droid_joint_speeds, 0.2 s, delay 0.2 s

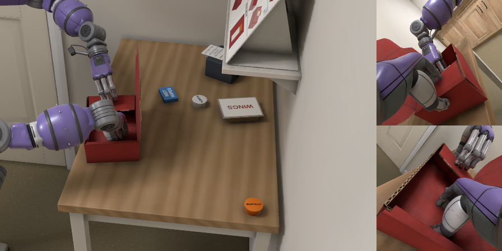R joints 86 15 -47 58 79 -74 -79, 609 -26 799, 20 6 -98, -17 98 2, 47, tips 14 15 125, 21 77 126, 4 77 125, -13 78 122. L joints 90 57 -76 99 -69 30 120, 547 116 858, 31 -28 -91, -25 90 -36, 47, tips 15 -17 124, 21 -80 126, 4 -77 125, -12 -78 122. Torso joints 378. Base. Camera 897 -1270 1892, -5 78 -63, 99 9 4

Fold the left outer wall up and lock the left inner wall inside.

[0.00, 0.00, 0.00, 0.00, 0.00, 0.00, 0.00, 0.51, -0.003, 0.021, 0.000, -0.005, -0.055, -0.003, 0.000, 0.000, 0.000, 0.000, 0.000, 0.000, 0.23, -0.19, -0.33, -0.01, -1.08, 0.03, 0.57, 0.53, 0.000, 0.000, 0.000, 0.000, 0.000, 0.000, 0.000, 0.000, 0.000, 0.000, 0.000, 0.000, 0.000, 0.000, 0.000, 0.00]
